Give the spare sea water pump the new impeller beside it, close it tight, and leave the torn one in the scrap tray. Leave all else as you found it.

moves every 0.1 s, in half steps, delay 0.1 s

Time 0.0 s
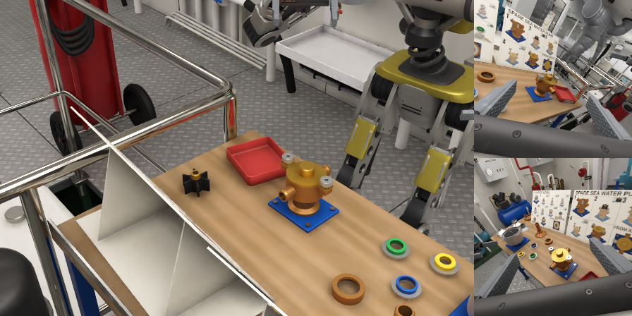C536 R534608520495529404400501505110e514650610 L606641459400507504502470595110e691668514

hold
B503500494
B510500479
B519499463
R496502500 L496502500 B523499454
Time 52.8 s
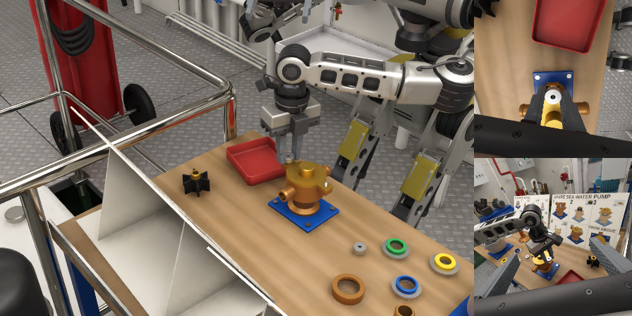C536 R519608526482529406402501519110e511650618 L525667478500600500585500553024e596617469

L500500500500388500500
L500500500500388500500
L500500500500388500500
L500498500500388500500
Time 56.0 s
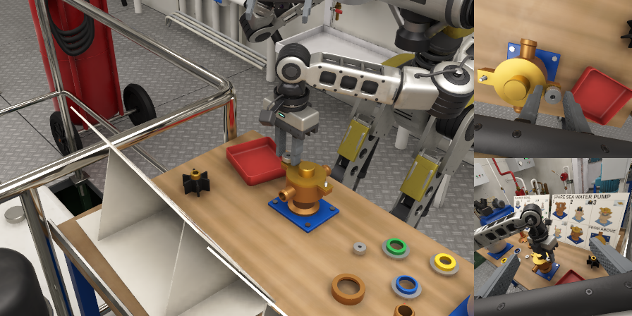C536 R519608526482529406402501519110e511650618 L525666478500600500442500582033e595621471

L500500500500612500500e501498498
L500500500500612500500
L500500500502612501500
L500500500502612501500
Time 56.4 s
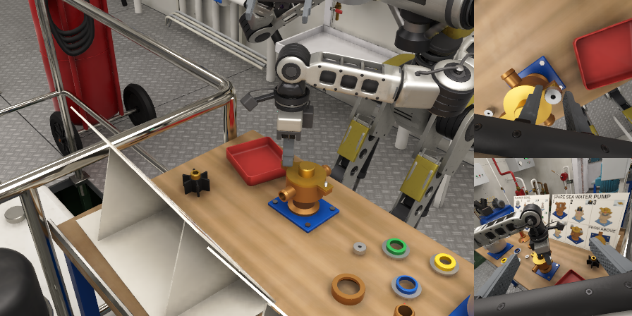C536 R519608526482529406402501519110e511650618 L525666478500600500522500598033e596620470

L500500500500612500500
L500500500500612500500
L500500500500612500500
L500500500500612500500
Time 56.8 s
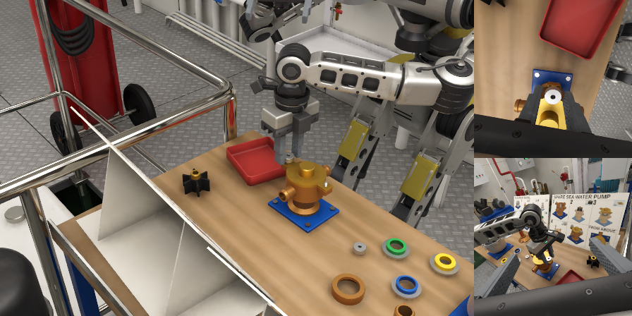C536 R519608526482529406402501519110e511650618 L525666478500600500587500550033e596618469

L500500500500612500500
L500500500500612500500
L500500500500612500500
L500500500500612500500
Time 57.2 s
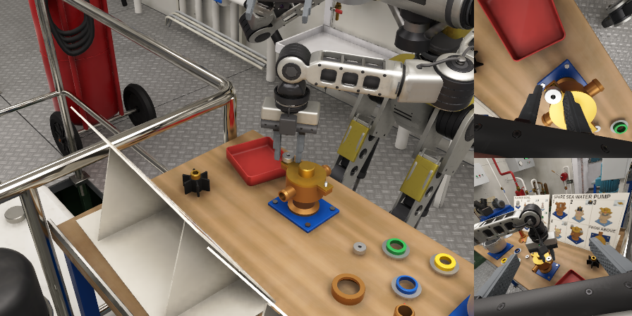C536 R519608526482529406402501519110e511650618 L525666478500600500595500469033e596616469

L500500500500612500500
L500500500500612500500
L500500500500612500500
L500500500500606500500
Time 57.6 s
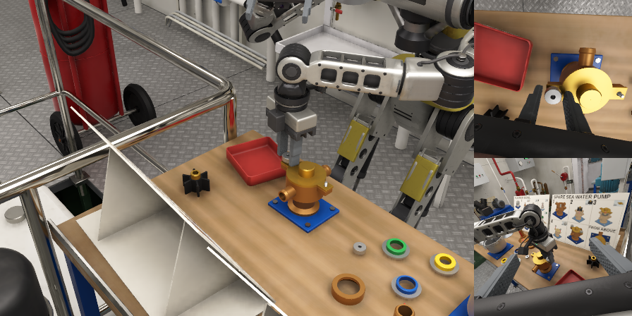C536 R519608526482529406402501519110e511650618 L525667478500600500541500409033e596615468

L500500500500566500500
L500500500500524500500
hold
L500500500500500500467
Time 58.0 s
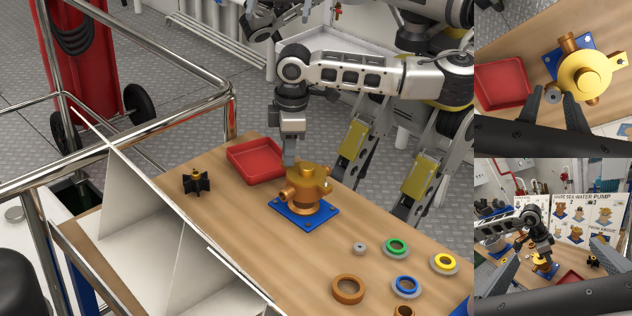C536 R519608526482529406402501519110e511650618 L525666478500600500502500400033e596614468

hold
hold
hold
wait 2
L500500500500454500500
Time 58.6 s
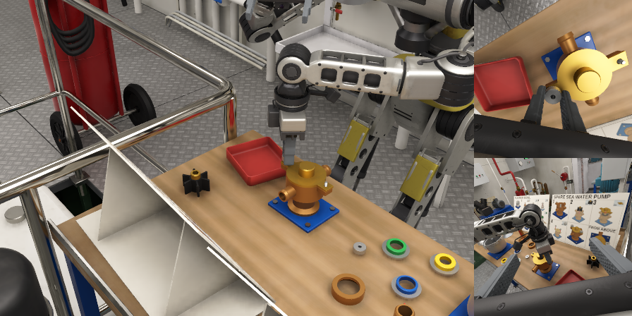C536 R519608526482529406402501519110e511650618 L525666478500600500502500400024e596614468

L500500500500408500500
L500500500500388500500e499510502
L500500500500388500500
L500500500500388500500
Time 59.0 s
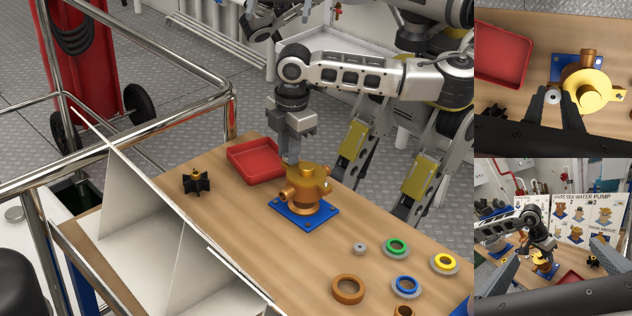C536 R519608526482529406402501519110e511650618 L525666478500600500562500422024e596615468

L500500500500388500500
L500500500500388500500
L500500500500388500500
L500500500500388500500
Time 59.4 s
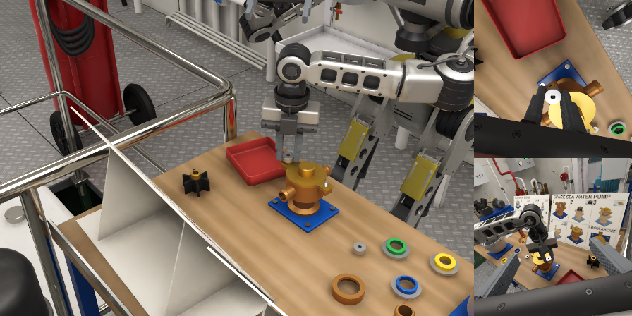C536 R519608526482529406402501519110e511650618 L525666478500600500600500493024e596616469

L500500500500388500500
L500500500500388500500
L500500500500386500500e500516504
L500500500500386500500
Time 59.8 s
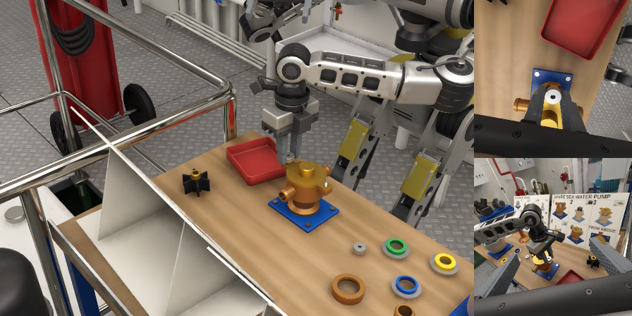C536 R519608526482529406402501519110e511650618 L525666478500600500573500569024e596617469

L500500500500388500500
L500500500500388500500
L500498500500388500500
L500498500500388500500
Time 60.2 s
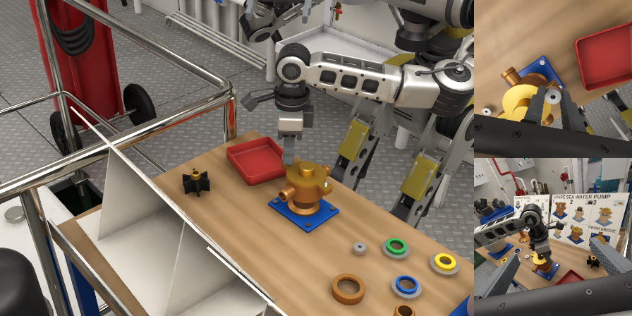C536 R519608526482529406402501519110e511650618 L525666478500600500498500600024e596620470

L500498500500388500500
L500498500500388500500
L500498500500388500500
L500498500500388500500
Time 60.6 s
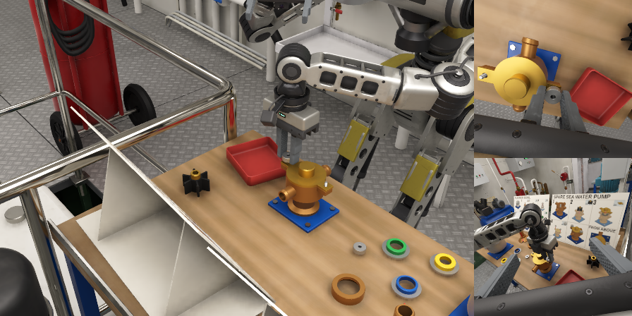C536 R519608526482529406402501519110e511650618 L525666478500600500418500557024e596622471

L500498500500388500500
L500498500500388500500
L500498500500388500500e498518508
L500498500500388500500
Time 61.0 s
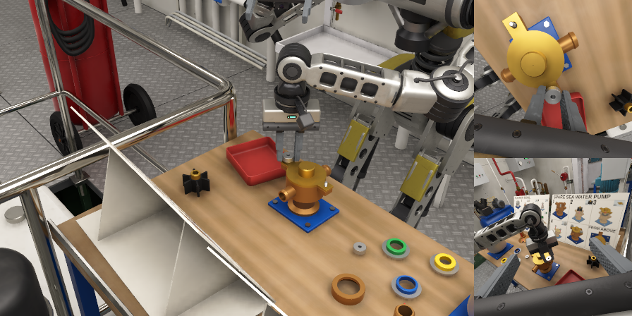C536 R519608526482529406402501519110e511650618 L525666478500600500401500489024e595624471

L500498500500388500500
L500498500500388500500
L500498500500394500510
L500498500500434500509
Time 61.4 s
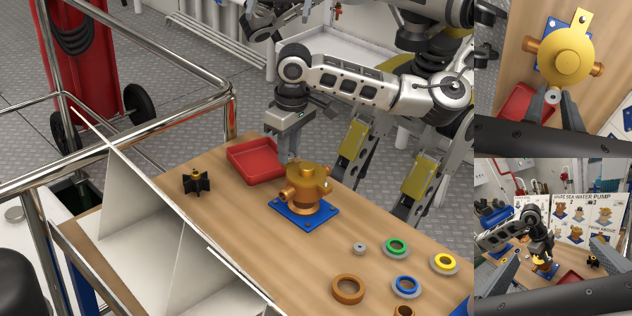C536 R519608526482529406402501519110e511650618 L525666478500600500441500419027e595627473

L500500500500484500500
L500502500500542500500
L500502500500588500500
L501502498500608500500
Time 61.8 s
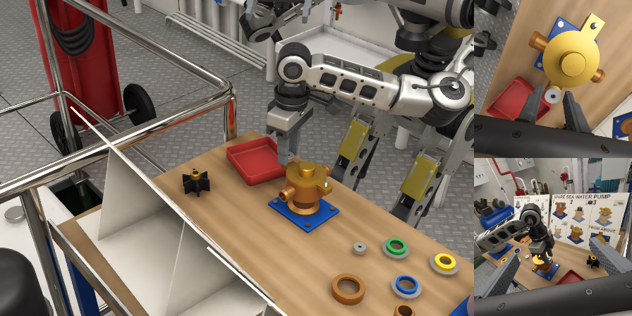C536 R519608526482529406402501519110e511650618 L525666478500600500439500421033e595628473

L500500500498612499500
L500500500500612500500
L500500500500612500500
L500500500500612500500
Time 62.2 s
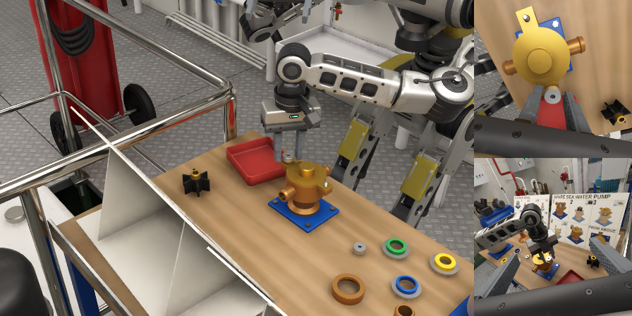C536 R519608526482529406402501519110e511650618 L525666478500600500400500492033e595624472

L500500500500612500500
L500500500500612500500
L500500500500612500500
L500500500500612500500e501496498
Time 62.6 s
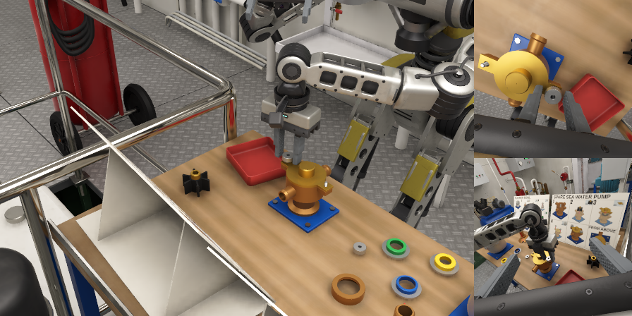C536 R519608526482529406402501519110e511650618 L525666478500600500434500575033e596621470

L500500500500612500500
L500500500500612500500
L500498500500612500500
L500500500500612500500
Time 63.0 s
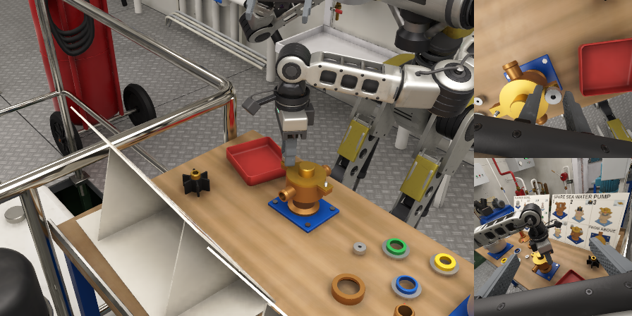C536 R519608526482529406402501519110e511650618 L525666478500600500501500600033e596620470

L500500500500612500500
L500500500500612500500
L500500500500612500500
L500502500500612500500
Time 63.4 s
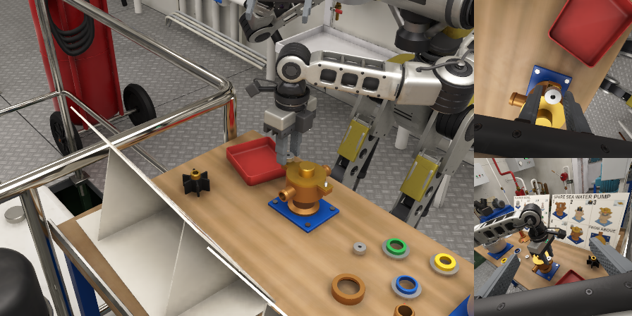C536 R519608526482529406402501519110e511650618 L525666478500600500575500566033e596618469

L500500500500612500500
L500500500500612500500
L500500500500612500500
L500500500501612498500
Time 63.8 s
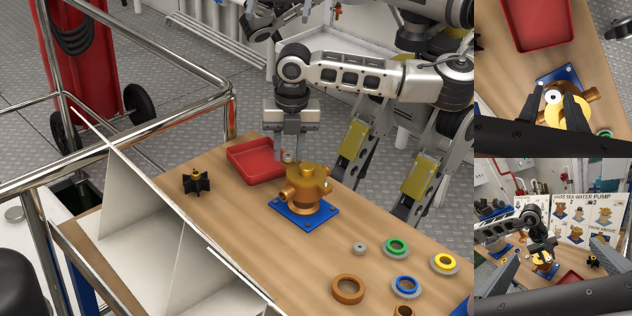C536 R519608526482529406402501519110e511650618 L525666478500600500598500479033e596616469

L500500500501612498500
L500500500500612500500
L500500500500612500500
L500500500500612500500
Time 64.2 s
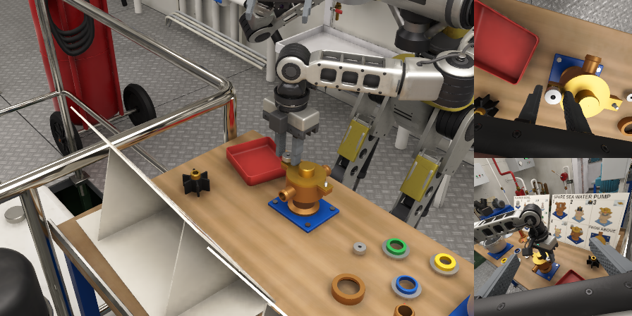C536 R519608526482529406402501519110e511650618 L525666478500600500559500419033e596615469

L500500500500606500500
L500500500500566500500
L500500500500524500500
hold
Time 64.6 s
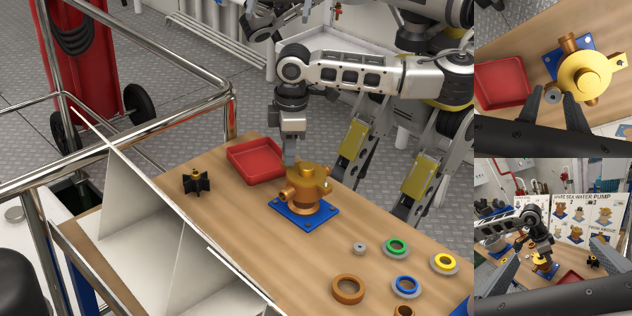C536 R519608526482529406402501519110e511650618 L525666478500600500503500400033e596613468

L500500500500500500467
hold
hold
hold
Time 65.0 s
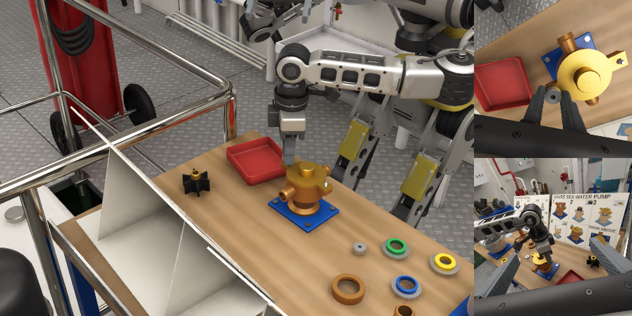C536 R519608526482529406402501519110e511650618 L525666478500600500502500400025e596613468

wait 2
L500500500500454500500
L500500500500408500500e499510502
L500500500500388500500
L500500500500388500500
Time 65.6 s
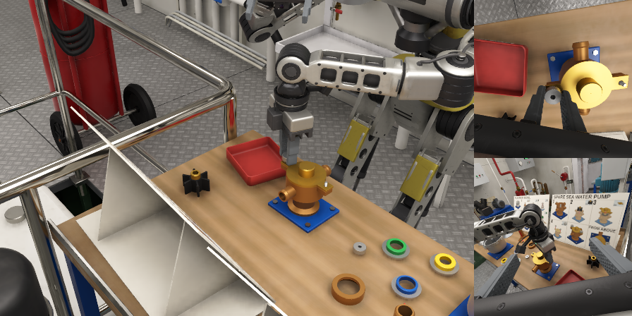C536 R519608526482529406402501519110e511650618 L525666478500600500544500410025e596614469

L500500500500388500500
L500500500500388500500
L500500500500388500500
L500500500500388500500
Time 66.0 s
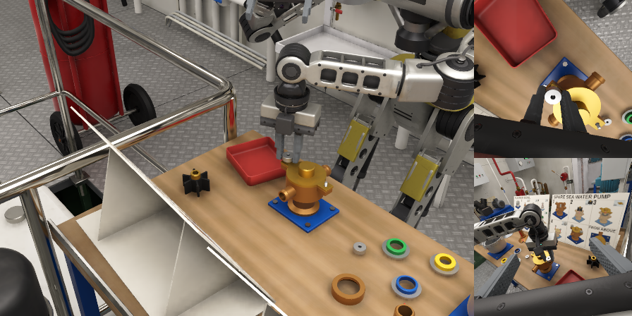C536 R519608526482529406402501519110e511650618 L525666478500600500596500472025e596616469

L500500500500388500500
L500500500500388500500
L500500500500388500500e498512503
L500500500500386500500
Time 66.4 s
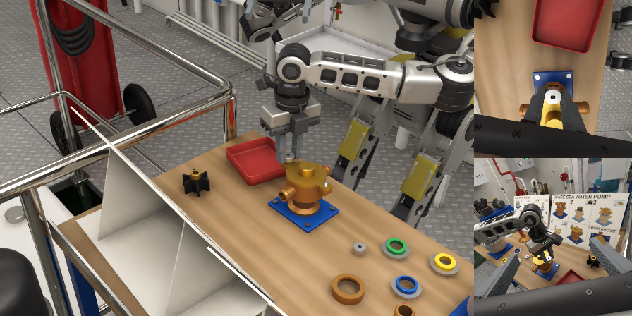C536 R519608526482529406402501519110e511650618 L525666478500600500585500552025e596617469

L500500500500386500500
L500500500500388500500
L500500500500388500500
L500500500500388500500
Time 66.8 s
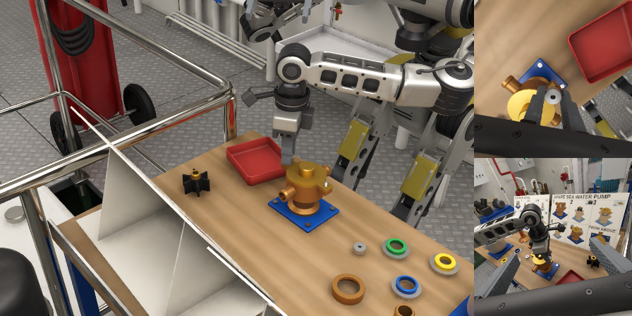C536 R519608526482529406402501519110e511650618 L525666478500600500508500600025e596619470

L500500500500388500500
L500500500500388500500
L500500500500388500500
L500500500500388500500e497514505
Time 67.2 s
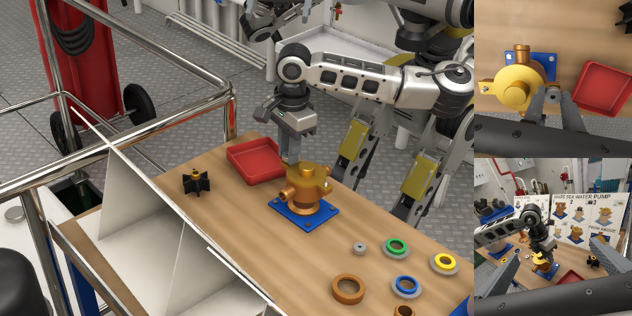C536 R519608526482529406402501519110e511650618 L525666478500600500440500580025e596621470

L500500500500388500500
L500500500500388500500
L500500500500388500500
L500500500500388500500
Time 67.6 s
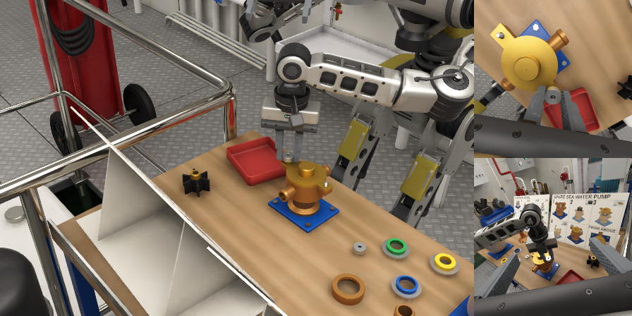C536 R519608526482529406402501519110e511650618 L525666478500600500400500509025e595623471

L500498500500388500500
L500498500500388500500
L500498500500388500500e497518510
L500498500500394500510
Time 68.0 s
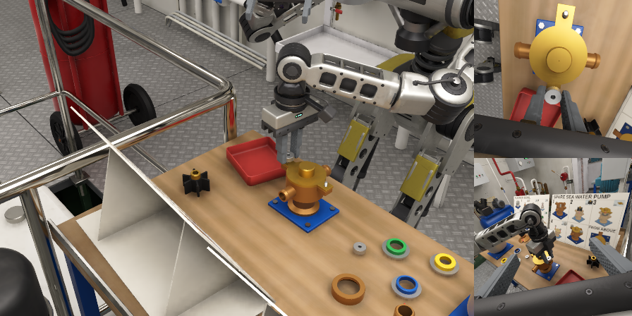C536 R519608526482529406402501519110e511650618 L525666478500600500426500433025e595626472

L500498500500432500508
L500500500500484500500
L500502500500544500500
L500502500500588500500
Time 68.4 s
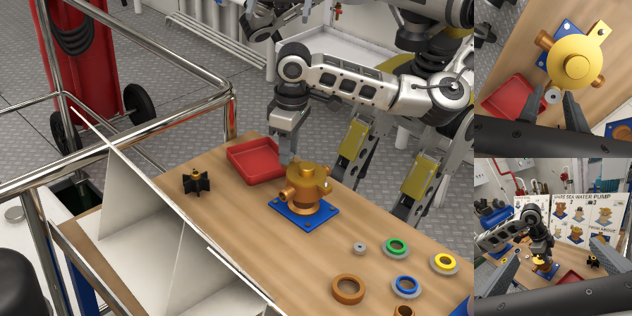C536 R519608526482529406402501519110e511650618 L525666478500600500453500412033e595628473

L500500500500608500500
L500500500500612500500
L500500500500612500500
L500500500500612500500
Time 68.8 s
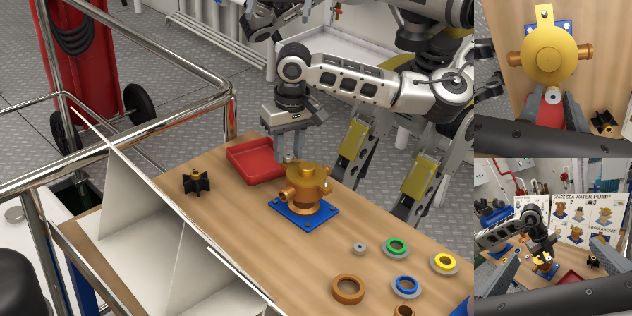C536 R519608526482529406402501519110e511650618 L525666478500600500404500471033e595625472

L500500500500612500500
L500500500500612500500
L501498498500612500500
L500500500500612500500
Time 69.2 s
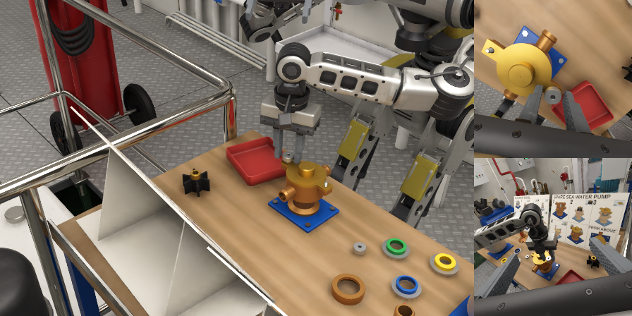C536 R519608526482529406402501519110e511650618 L525666478500600500420500560033e596621470

L500500500500612500500
L500500500500612500500
L500500500500612500500
L500500500500612500500e498496499
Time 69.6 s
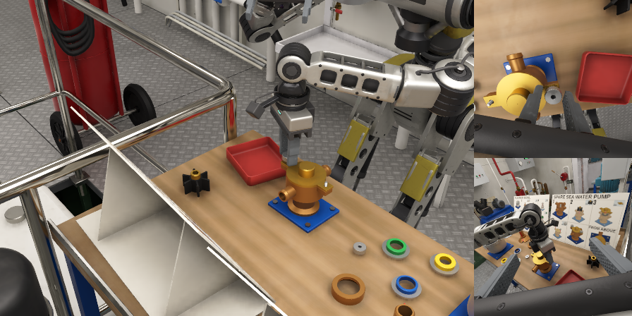C536 R519608526482529406402501519110e511650618 L525666478500600500480500598033e596620470

L500500500500612500500
L500500500500612500500
L498498499500612500500
L500500500500612500500
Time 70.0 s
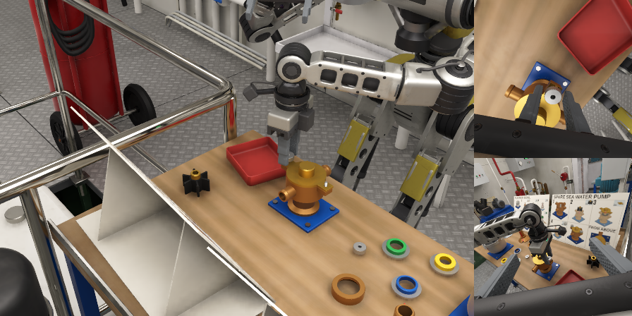C536 R519608526482529406402501519110e511650618 L525666478500600500559500580033e596618469

L500500500500612500500
L500500500500612500500
L500500500501612498500
L500500500500612500500
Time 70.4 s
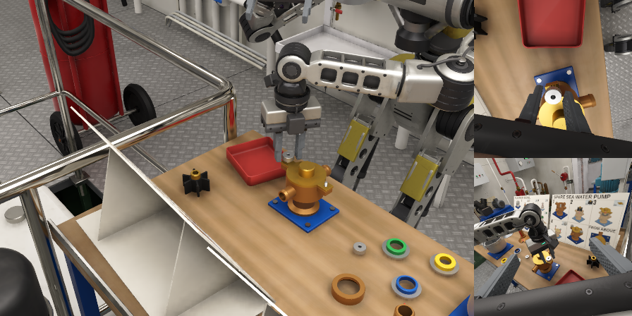C536 R519608526482529406402501519110e511650618 L525666478500600500599500510033e596616469

L500500500500612500500
L500500500500612500500
L500500500500612500500
L500500500500612500500
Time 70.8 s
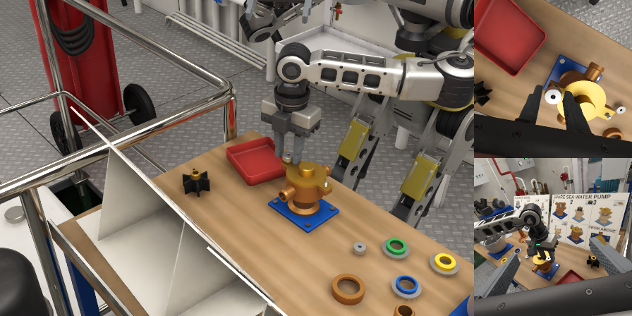C536 R519608526482529406402501519110e511650618 L525666478500600500575500433033e596615469

L500500500500612500500
L500500500500604500500
L500500500500566500500
L500500500500526500500
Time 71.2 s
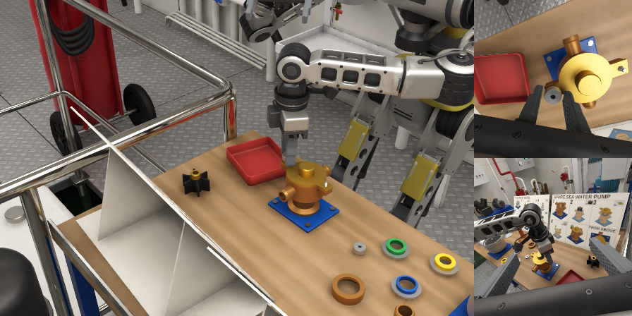C536 R519608526482529406402501519110e511650618 L525666478500600500507500400033e596613468

hold
L500500500498500499467
hold
L500500500500498500500
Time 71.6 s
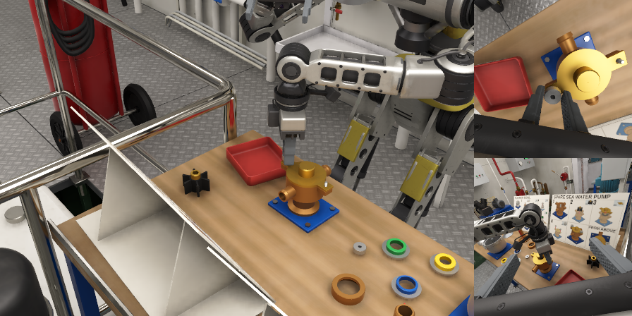C536 R519608526482529406402501519110e511650618 L525666478500600500502500400025e596613468

hold
hold
hold
L500500500500458500500
L500498500500414500500e499510502
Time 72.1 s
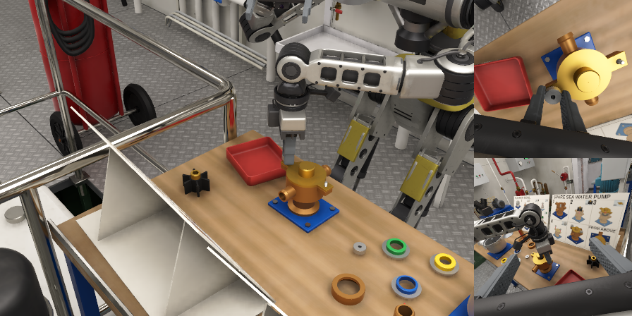C536 R519608526482529406402501519110e511650618 L525666478500600500506500400025e596613468

L500498500500396500500
L500498500500396500500
L500498500500396500500
L500498500500396500500
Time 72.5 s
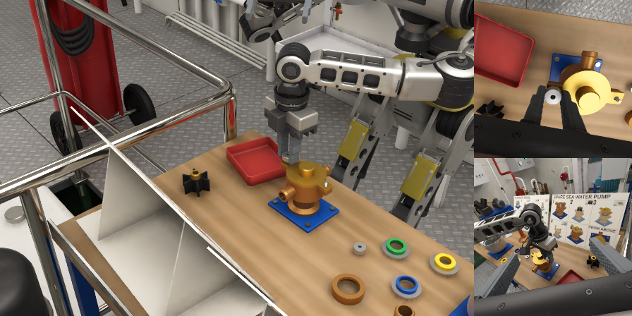C536 R519608526482529406402501519110e511650618 L525666478500600500566500425025e596615469

L500498500500396500500
L500498500500396500500
L500498500500396500500
L500496500500394500500
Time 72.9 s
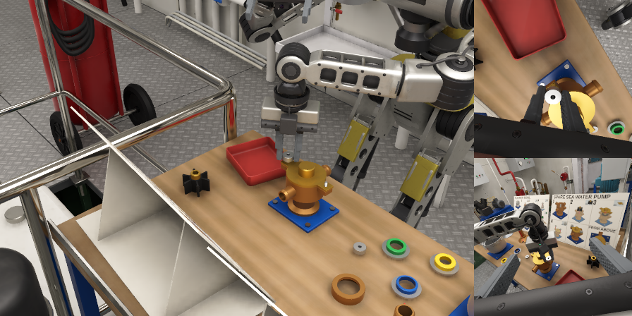C536 R519608526482529406402501519110e511650618 L525666478500600500600500492025e596616469

L500496500500394500500
L500496500500396500500
L500496500500396500500
L500496500500396500500e498512503
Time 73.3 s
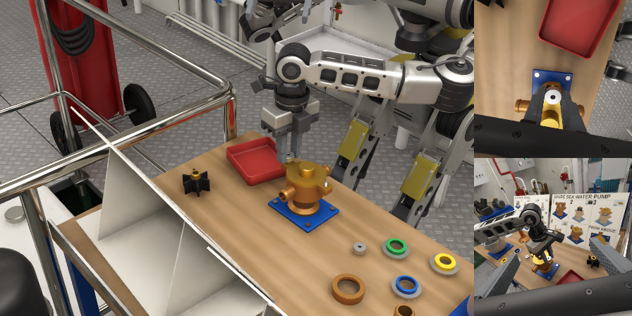C536 R519608526482529406402501519110e511650618 L525666478500600500570500571025e596617469

L500496500500396500500
L500496500500396500500
L500494500500396500500
L500494500500396500500
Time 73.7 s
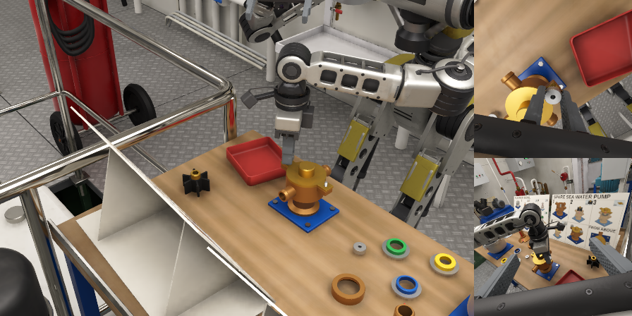C536 R519608526482529406402501519110e511650618 L525666478500600500510500600025e596619470

L500494500500394500500
L500494500500394500500
L500494500500396500500
L500498500500396500500
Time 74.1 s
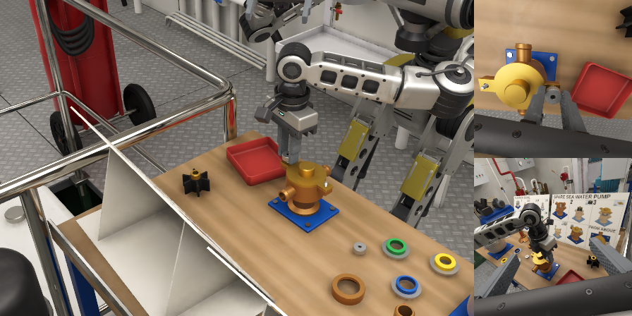C536 R519608526482529406402501519110e511650618 L525665478500600500437499578025e596621470

L500502500501396498500
L500502500501404498500
L502502501500438500500
hold
